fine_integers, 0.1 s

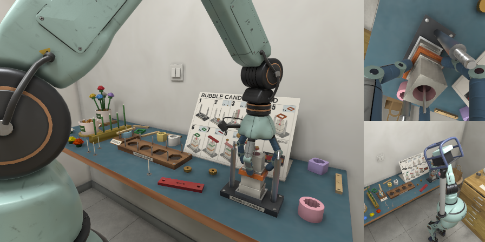R 386 -256 906, 1 0 -100, 98 -21 1, 57, tips 0 -31 147, 35 19 146, -34 20 147. Base. Camera -156 -291 1174, 87 41 -26, 42 -91 -2
38638,-25566,90558,24369,19711,62,5713,0,-3061,14660,3466,1940,14628,-3398,1985,14651,0,0,0

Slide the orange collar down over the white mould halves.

38632,-25564,88658,24410,19731,21,5687,0,-2972,14670,3375,1949,14660,-3414,1920,14680,5,0,1
